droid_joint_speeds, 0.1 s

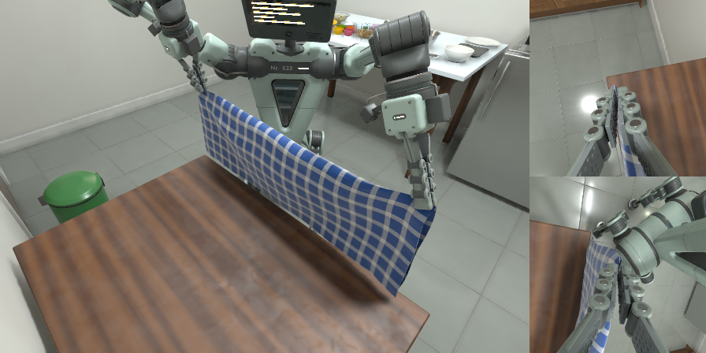R joints -23 130 46 100 -32 109 -5, 380 -257 1010, -33 14 -93, -65 68 34, 3. L joints 118 3 -113 27 -84 86 -114, 808 171 1012, 44 26 -86, 69 -71 14, 2. Torso joints 207. Camera 1164 -86 1339, -77 1 -63, -1 100 2

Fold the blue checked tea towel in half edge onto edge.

[0.00, 0.00, 0.00, 0.00, 0.00, 0.00, 0.00, 0.95, 0.00, 0.00, 0.00, 0.00, 0.00, 0.00, 0.00, 0.95, 0.000]
